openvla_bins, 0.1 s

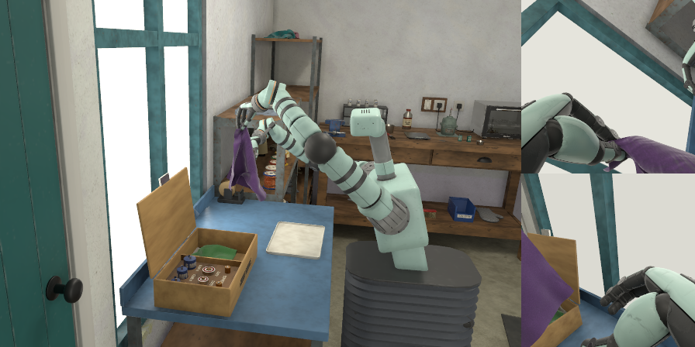R -49 -67 1841, 7 82 -57, -98 -4 -18, 40, tips 12 13 104, 18 66 106, 4 66 105. L -69 -168 1621, -36 84 41, 62 54 -57, 0, tips 13 -33 106, 18 -41 105, 6 -42 107. Base. Camera 758, 3 -96 -28

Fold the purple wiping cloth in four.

126 130 125 126 126 126 127 128 128 128 128 128 128 128 128 128 129 128 127 128 135 131 0 128 128 128 128 128 128 128 128 128 128 128 128
